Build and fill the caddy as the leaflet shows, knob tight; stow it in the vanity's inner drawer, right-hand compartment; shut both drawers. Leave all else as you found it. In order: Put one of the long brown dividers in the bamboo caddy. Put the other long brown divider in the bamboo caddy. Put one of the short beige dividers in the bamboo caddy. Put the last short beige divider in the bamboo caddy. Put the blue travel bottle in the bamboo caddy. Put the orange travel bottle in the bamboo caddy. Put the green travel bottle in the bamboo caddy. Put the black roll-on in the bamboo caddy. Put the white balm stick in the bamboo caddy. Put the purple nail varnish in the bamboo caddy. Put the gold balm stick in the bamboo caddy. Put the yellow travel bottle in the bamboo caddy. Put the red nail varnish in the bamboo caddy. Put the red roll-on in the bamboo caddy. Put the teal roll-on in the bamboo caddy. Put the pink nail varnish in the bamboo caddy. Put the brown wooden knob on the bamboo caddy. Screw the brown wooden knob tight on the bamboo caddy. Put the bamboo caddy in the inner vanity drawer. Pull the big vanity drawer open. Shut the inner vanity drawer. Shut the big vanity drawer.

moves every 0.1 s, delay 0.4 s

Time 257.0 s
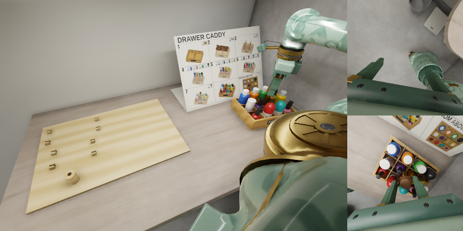C543 R591586379500600500539500592042e610528309 L401575207500600500575500567110e404524135 E448542

R500500500500446500500e500516501
R500500500500446500500
R500499500500446500500e499515502
R501500500500448500500
R501500500500454500500e498513503
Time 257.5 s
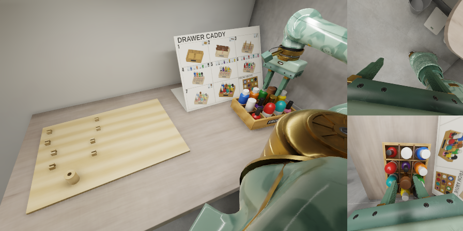C543 R591586379500600500442500581042e610537310 L401575207500600500575500567110e404525134 E448542

R500500500500462500500
R500499500500472500500
R500499499500481500500
R500500499500491500500e499505501
hold
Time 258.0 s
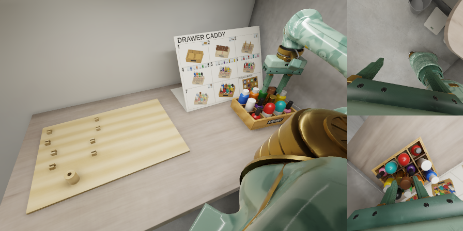C543 R591586379500600500400500501042e610545311 L401575207500600500575500567110e404525135 E448542

hold
R501499500500500500460
R501499500500500500460
R500500500500500500469
hold
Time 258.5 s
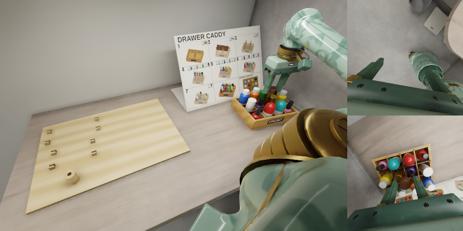C543 R591585379500600500403500477042e609548311 L401574207500600500575500567110e404524134 E448542

R500500500500501500500
R500500500500507500500
R500500500500514500500
R500500500500524500500
R500500500500533500500e501491500
R500500500500542500500
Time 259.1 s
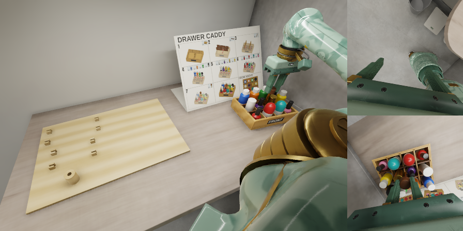C543 R591585379500600500402500479026e609548311 L401574207500600500575500567110e404524134 E448542

R501500500500549500500e502487497
R501500499500551500500
R501500499500550500500e501487498
R501500499500544500500
R501500499500537500500
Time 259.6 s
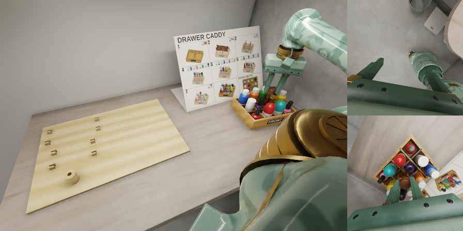C543 R591586380500600500407500537026e610543311 L401575207500600500575500567110e404525135 E448542

R501500499500528499500
R501500499500519499500e500497500
R501500499499510500500
hold
hold
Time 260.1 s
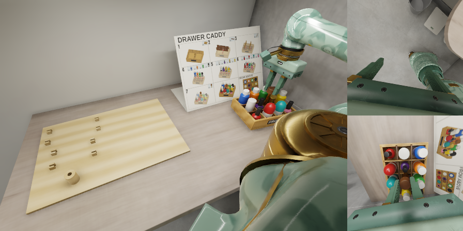C543 R591586380500600501462499592026e610536310 L401575207500600500575500567110e404525134 E448542

R502497499
R502493499
R502486499
R500479499
R499474499
R499468499
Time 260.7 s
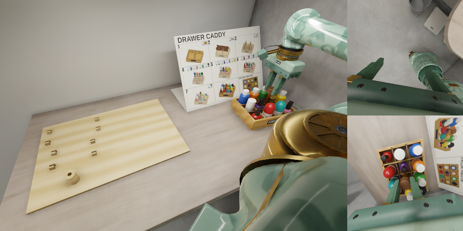C543 R591586380500600500474500596026e610535310 L401575207500600500575500567110e404525134 E448542

R499470500
R500477500
R500486499
hold
R500495499501500500500
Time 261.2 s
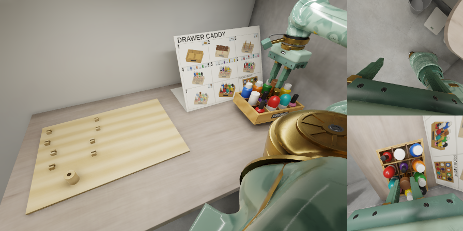C543 R591576379500600499474501597026e609531310 L401575207500600500575500567110e403524134 E448542

Re500504501
hold
hold
R491496494500499500500
R480496488500497499500
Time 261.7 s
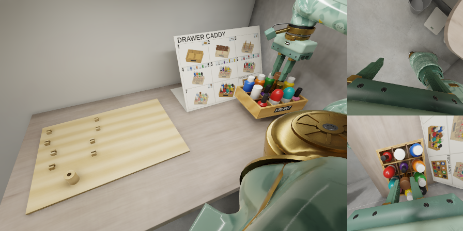C543 R591571379500600500474500597026e609528310 L401575207500600500575500567110e403525134 E448542

R470495482500494500500
R464495479500493500500
R461495477500493500500
R461495478500493500500e500498500
R460495478500493501500
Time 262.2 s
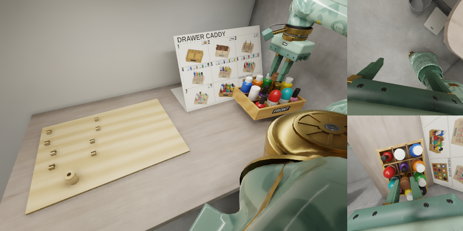C543 R587571377501600500472500596026e609529309 L401574207500600500575500567110e403524134 E448542

R459495479500493501500
R459496480500493500500
R459496480500493500500e492499515
R458495480500492500500
R458495481500492500500
